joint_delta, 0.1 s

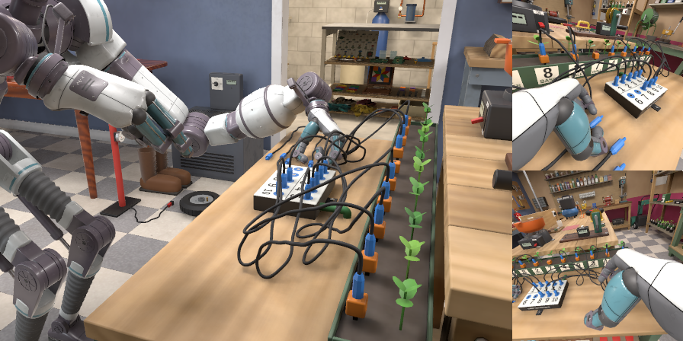R joints 61 65 -9 124 68 -65 67, 702 -296 196, 17 62 -76, 97 -25 1, 50, tips 21 9 154, 21 106 155, 9 55 93. L joints 68 23 -6 88 68 -84 6, 817 183 1, -23 -60 -77, -93 37 -1, 16, tips 24 -33 133, 26 -84 135, 8 -54 93. Torso joints 284. Base. Camera 1084 -856 409, -35 86 -37, 93 37 0

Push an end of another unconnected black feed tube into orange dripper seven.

R502499498499499499500499t501500500m500500499 L499499500497500501498499t500500500i500500501m500500501 B500500500
